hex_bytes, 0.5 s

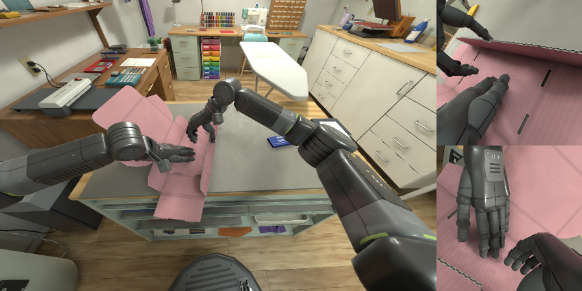R -54 412 403, 9 100 -1, -99 9 12, 57, tips 15 4 124, 21 76 126, 4 76 125, -13 77 122, -28 79 109. L -152 456 289, -10 99 -10, -57 -14 -81, 31, tips 55 -104 74, 27 -143 97, 5 -156 99, -18 -145 97, -40 -121 88. Base. Head -9 39. Camera 468, 2 74 67, 100 -3 0

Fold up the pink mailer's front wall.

7FF87984A80080080083C80D8957FD800800800800800800800800800800800800800800800800800800D698008008008008008008018338258008008008017DE7DF800800800800800
